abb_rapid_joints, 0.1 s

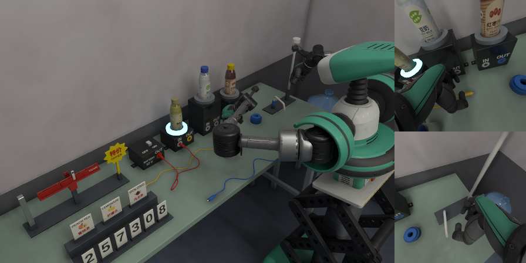R joints 95 83 -80 120 -111 77 -80, 500 -324 177, 17 42 -89, 61 -76 -24, 15, tips 18 26 106, 17 68 108, 7 43 74, -10 41 66, -22 39 60. L joints 91 38 -93 106 46 -65 97, 561 34 84, 6 -31 -95, -98 -21 1, 14, tips 18 -26 106, 17 -68 108, 6 -43 74, -10 -40 66, -21 -39 60. Torso joints 231. Base. Camera -327 1088 1012, 60 -55 -58, -68 -73 -1
T_ROB_R: MoveAbsJ [95.1,82.9,-79.6,119.9,-110.7,77.1,-80.0], vmax, fine, tool0;
T_ROB_R: g_MoveTo 14.7;
T_ROB_R: Set_thumb [17.7,26.0,106.4];
T_ROB_R: Set_index [17.4,68.1,107.8];
T_ROB_R: Set_middle [6.6,43.4,74.4];
T_ROB_R: Set_ring [-10.1,40.7,65.6];
T_ROB_R: Set_little [-21.6,38.9,59.5];
T_ROB_L: MoveAbsJ [91.3,38.3,-92.8,106.2,46.0,-65.4,96.9], vmax, fine, tool0;
T_ROB_L: g_MoveTo 14.3;
T_ROB_L: Set_thumb [17.6,-26.3,105.8];
T_ROB_L: Set_index [17.4,-67.9,107.6];
T_ROB_L: Set_middle [6.4,-43.3,74.2];
T_ROB_L: Set_ring [-9.6,-39.9,66.5];
T_ROB_L: Set_little [-21.0,-39.2,59.8];
Set_torso [231.2];
Set_base [0.0,0.0,0.0];

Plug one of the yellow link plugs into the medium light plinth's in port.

T_ROB_R: MoveAbsJ [95.1,82.9,-79.6,119.9,-110.6,77.1,-80.1], vmax, fine, tool0;
T_ROB_R: g_MoveTo 14.8;
T_ROB_R: Set_thumb [17.7,25.8,106.4];
T_ROB_R: Set_middle [6.6,43.4,74.5];
T_ROB_R: Set_little [-21.4,38.8,59.6];
T_ROB_L: MoveAbsJ [87.6,37.8,-94.1,104.5,41.6,-62.5,98.1], vmax, fine, tool0;
T_ROB_L: g_MoveTo 14.9;
T_ROB_L: Set_thumb [17.6,-26.8,106.4];
T_ROB_L: Set_index [17.0,-67.7,107.4];
T_ROB_L: Set_middle [6.4,-43.3,74.3];
T_ROB_L: Set_ring [-9.6,-39.8,66.5];
T_ROB_L: Set_little [-21.7,-39.3,59.3];
